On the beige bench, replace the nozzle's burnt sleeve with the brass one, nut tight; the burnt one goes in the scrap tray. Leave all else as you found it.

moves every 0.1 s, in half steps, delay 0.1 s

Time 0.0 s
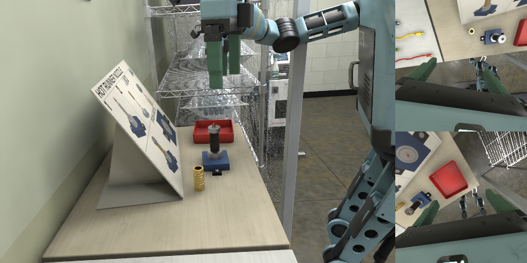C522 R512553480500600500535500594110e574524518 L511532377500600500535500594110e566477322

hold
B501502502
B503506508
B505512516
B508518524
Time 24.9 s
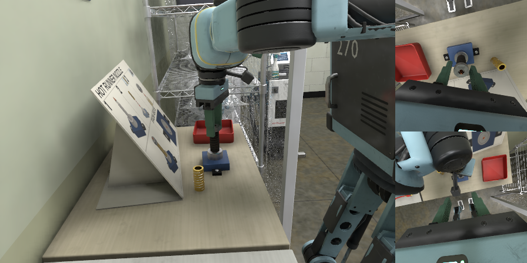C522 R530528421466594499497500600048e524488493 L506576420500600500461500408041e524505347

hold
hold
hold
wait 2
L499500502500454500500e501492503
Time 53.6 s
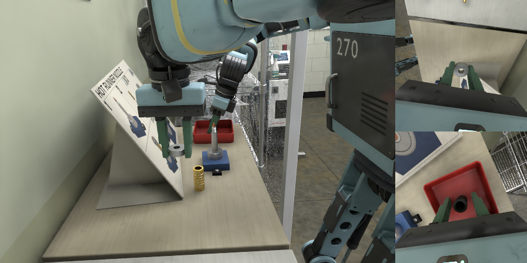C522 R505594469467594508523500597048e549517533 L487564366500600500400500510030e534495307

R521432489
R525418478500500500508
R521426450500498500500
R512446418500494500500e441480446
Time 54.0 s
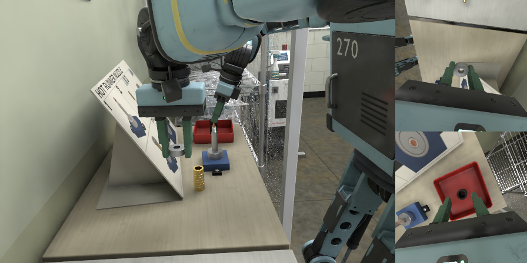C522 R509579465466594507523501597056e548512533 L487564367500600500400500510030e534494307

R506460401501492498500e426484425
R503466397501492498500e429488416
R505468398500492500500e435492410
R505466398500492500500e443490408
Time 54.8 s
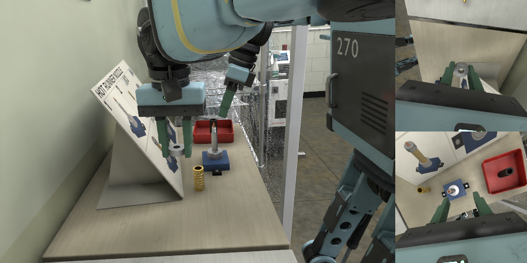C522 R512564422466594504511500599056e523507493 L487564366500600500400500510030e534494307

R479516403500488500500
R466534409499488502500
R458554422497488501500
R457562432497488501500
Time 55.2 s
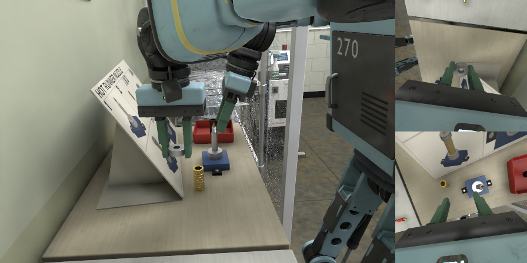C522 R506568401466594502503499600056e520511475 L487564366500600500400500510030e534494307

R465552449499492502500
R476536467499494502500
R486520485
hold
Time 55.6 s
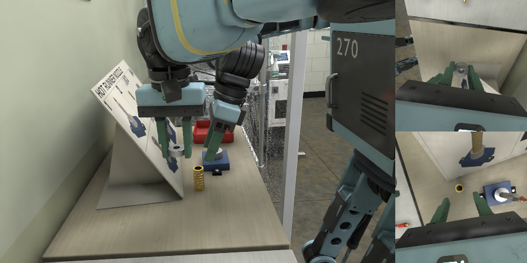C522 R500578391466594499498500600056e521516467 L487564366500600500400500510030e534494307

R500500500
R500500500
hold
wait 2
R493516503e501500498
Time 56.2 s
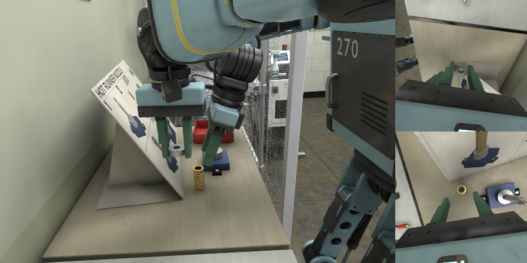C522 R499578391466594499497500600056e521516468 L487564366500600500400500510030e534494307

R485536502
R476560502
R471574501
R476560502
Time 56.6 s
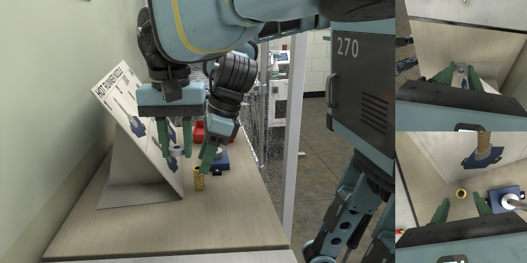C522 R496588391466594499498500600056e522522466 L487564366500600500400500510030e534494307

R486536501500500500500
R494516499
R498506499
hold
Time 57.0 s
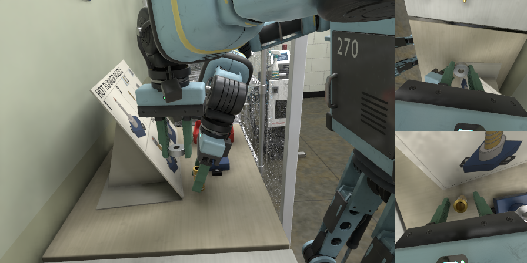C522 R493595391466594499497500600056e523524465 L487564366500600500400500510030e534494307

R502500501500500500460
R502500501500500500460
R500500500500500500460
R500500500500500500460
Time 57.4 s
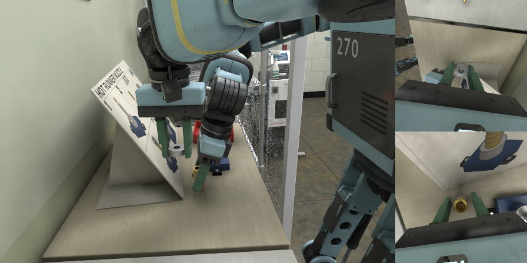C522 R493595391466594499497500600033e523525465 L487564366500600500400500510030e534494307

R500500500
hold
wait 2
R502484501
R503464502e493474508
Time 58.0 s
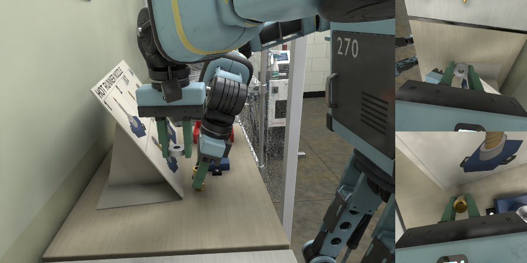C522 R493594391466594499497500600024e523524466 L487564366500600500400500510030e534494307

R507436511e489460519
R513420524e489454533
R518418544e494454550
R520422556e496454561
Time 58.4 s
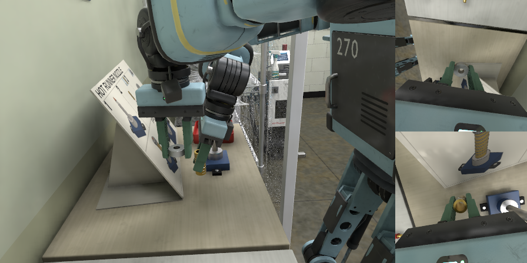C522 R495579396465594499497500600024e521515473 L487564366500600500400500510030e534494307

R521424562
R522428564
R523440567
R525460571
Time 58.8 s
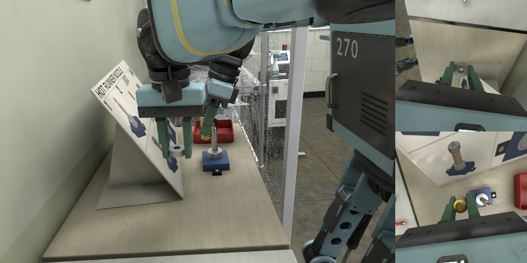C522 R499565408466594499497501600024e521507488 L487564366500600500400500510030e534494307

R522482560
R517498543
R508504521e507496520
hold
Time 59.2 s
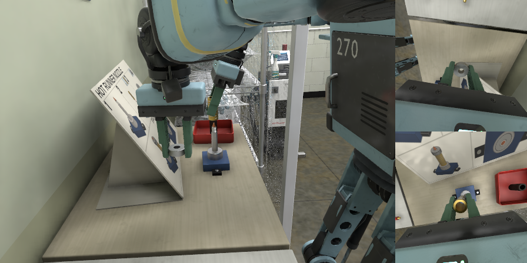C522 R504562420466594499498500600024e524506497 L487564367500600500400500510030e534495307

R500500500
hold
hold
hold
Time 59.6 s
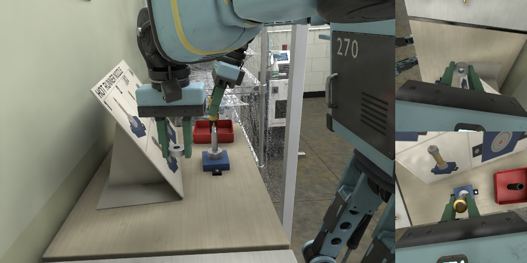C522 R504562420466594499498500600024e524505497 L487564366500600500400500510030e534495307

R499512502
R499524502
R499534502
R500534500
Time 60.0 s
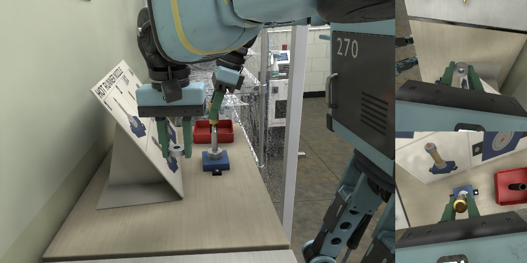C522 R503567420466594499498500600024e524508497 L487564366500600500400500510030e534495307

R501528498
R501520498
R500516500
R500514500
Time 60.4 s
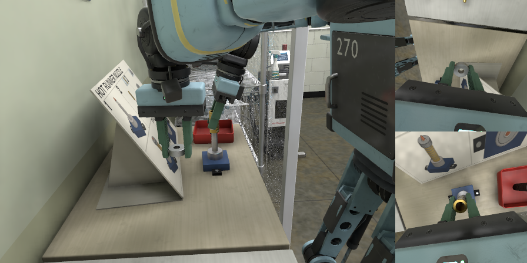C522 R503572420466594499498500600024e524511497 L487564366500600500400500510030e534494307

hold
hold
hold
R502510501
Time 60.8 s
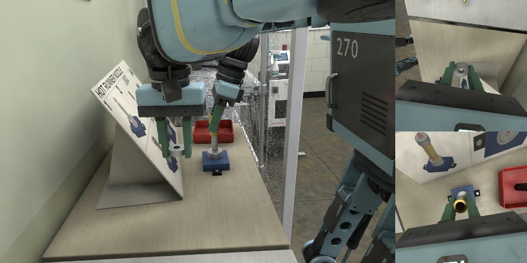C522 R504573420466594499498500600024e524512497 L487564366500600500400500510030e534494307

R500524500
R500540500e502516497
R500546500e502518497
R500538500
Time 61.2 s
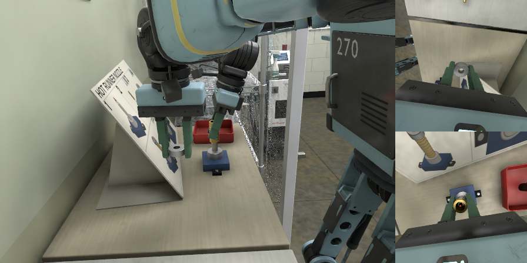C522 R503581420466594499498500600024e525515496 L487564366500600500400500510030e534494307

R500528500
R500516500
R500510500
R500506500
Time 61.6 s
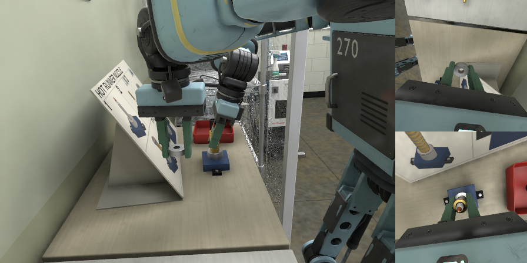C522 R503585420466594499498500600024e525518496 L487564366500600500400500510030e534494307

hold
hold
hold
R500506500500500500524
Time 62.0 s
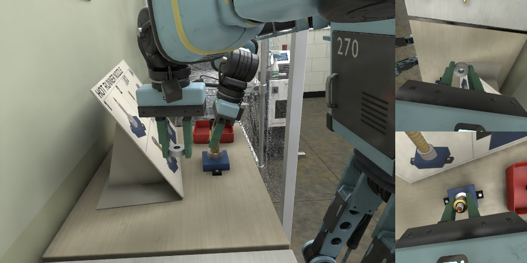C522 R503585420466594499497500600024e525518496 L487564366500600500400500510030e534495307

hold
hold
hold
R502496501
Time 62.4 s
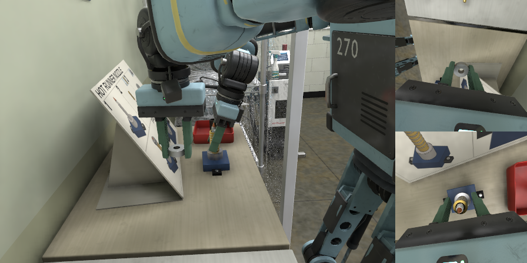C522 R503586420466594499497500600048e525518496 L487564366500600500400500510030e534494307

R506482501
R511464502
R518438506
R521422515500500500540e500454519 L501500503
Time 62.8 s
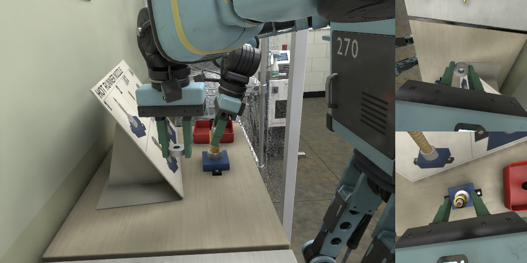C522 R506578421466594499498500600048e525514497 L487564366500600500400500510030e534494307

R502436543500500500540e513456545 L508500519
R477464573500500500540e528472570 L516500540
R463482590500500500540e540484582 L523502570
R458492594501500498532e543490580 L531502593
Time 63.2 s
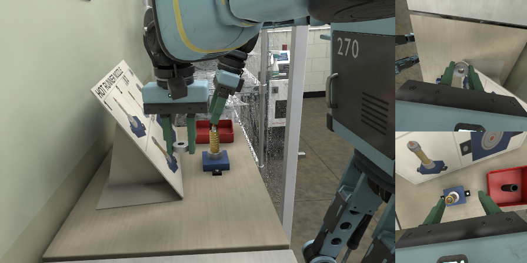C522 R501568437466594499497500600099e530508511 L491565377500600500400500510030e531494312

R456494593e546490572 L535502600
R457496591500500500500e547492565 L538502600
R458494589e548492559 L538502600
R460496586 L537504601
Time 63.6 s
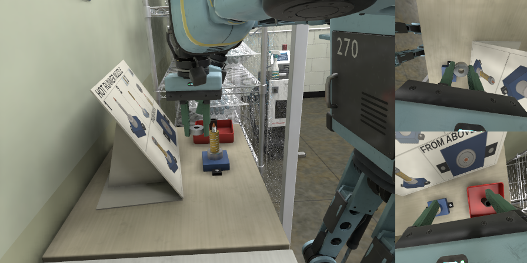C522 R493567454466594499497500600110e540506526 L498565397500600500400500510030e526494327

R466496568 L535506600
R479498546 L534510595
R489498522 L526512574e494506564
L516514547e498504543
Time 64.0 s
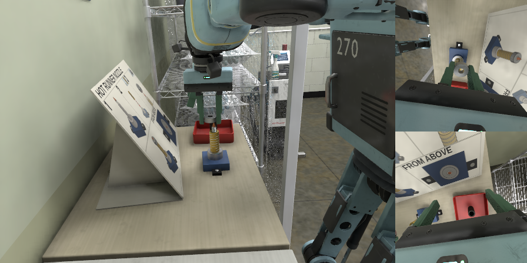C522 R488566465466594499497500600110e546506531 L505567417500600500400500510030e524496344

L508512521
hold
L500500500
hold
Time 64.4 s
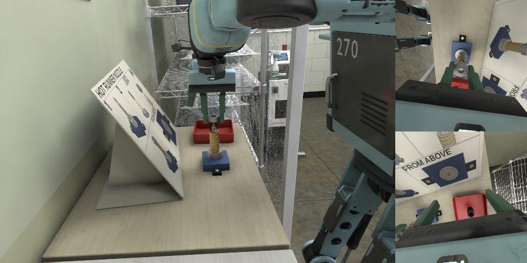C522 R488566465466594499497500600110e545506531 L506568419500600500400500510030e524496347

hold
L500510500
L500518500
L500522500
L497520501
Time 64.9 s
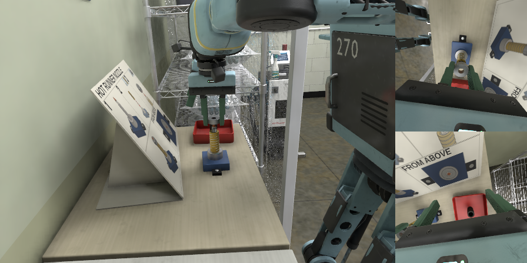C522 R488566465466594499497500600110e545506531 L506571419500600500400500510030e524498347

L500516500
L500514500
L500512500
L498508499
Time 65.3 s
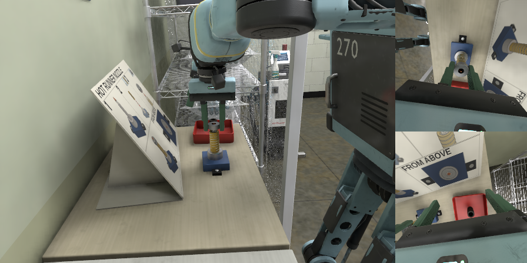C522 R488566465466594499497500600110e545506531 L506574420500600500400500510030e524500347

hold
L498508499
hold
hold
L498508499500546500500
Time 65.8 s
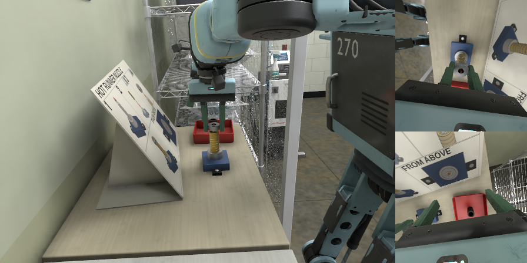C522 R488566465466594499497500600110e545506531 L506574420500600500400500510030e524500347

L498508499500592500500e500504500
L498508499499608502500e500502500
L498508499499610502500e500506500
L498508499500612500500e500508500
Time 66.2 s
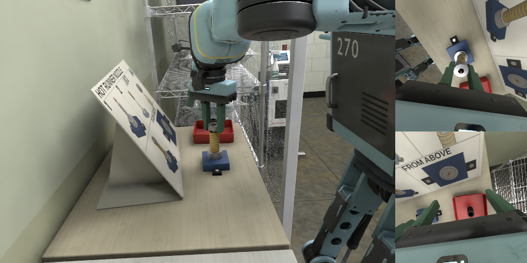C522 R488566465466594499497500600110e545506531 L506574420500600500441500581030e524501347

L498508499500612500500e500508500
L498508499499610502500e500508500
L498508499499610502500e500508500
L499508497499612502500e500506500
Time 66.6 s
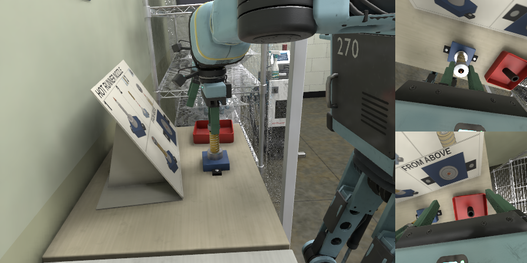C522 R488566465466594499497500600110e546505531 L506574420500600500509499600030e524502347

L499508497497612501500e500506500
L499508497497610501500e500508500
L499508497499610502500e500506500
L499508497497612501500e499504502
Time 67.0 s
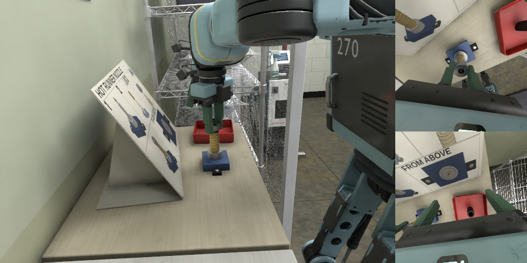C522 R488566465466594499497500600110e546505531 L506574420500600501585499553030e524502346

L499508497497612501500e499504502
L499508497499612502500e500506500
L499508497499612502500e500504500
L499508497499610502500e499504502
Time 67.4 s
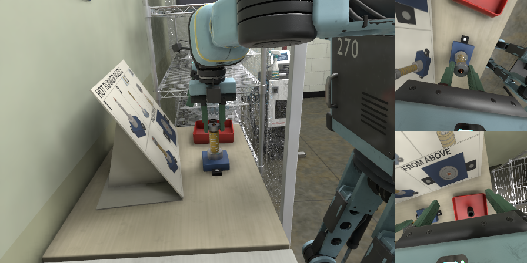C522 R488566465466594499497500600110e546505531 L506574420501600501598500483030e524503346

L499508497499610502500e499506502
L499508497499612502500e500506500
L498508499499612502500e500504500
L498508499499610502500e500504500
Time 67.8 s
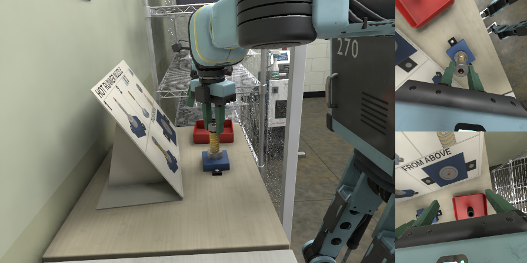C522 R488566465466594499497500600110e546506531 L506575420501600500554500416030e524503347

L498508499499610502500e500504500
L498508499499612502500e501504498
L498508499499612502500e501504498
L498508499499612502500e501504498
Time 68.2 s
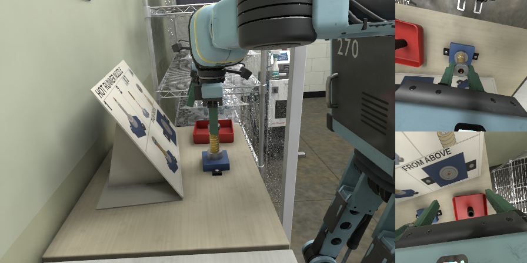C522 R488566465466594499497500600110e546505531 L506575420500600500475500403030e524504347

L498508499500612500500e499504497
L498508499500610500500e499504497
L498508499499602502500e501504498
L498508499500566500500
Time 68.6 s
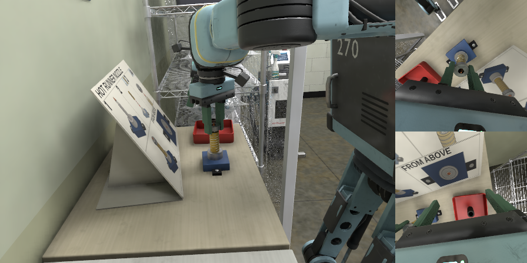C522 R488566465466594499497500600110e546506531 L506575420500600500413500450030e524504347

L498508499500526500511
hold
hold
hold
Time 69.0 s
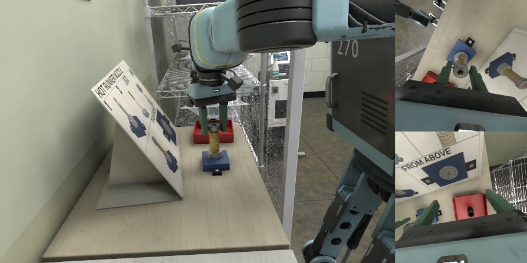C522 R488566465466594499497500600110e546506531 L505576420500600500408500460041e524505347

hold
hold
hold
hold
L500500500500454500500
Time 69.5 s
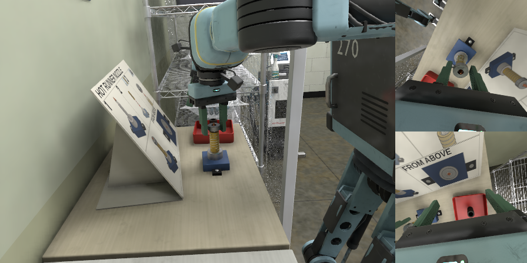C522 R488566465466594499497500600110e546505531 L505576420500600500408500461041e524505346

L500500500500406500500
L500500500500390500500e500496500
L500500500500390500500
L502500501500388500500
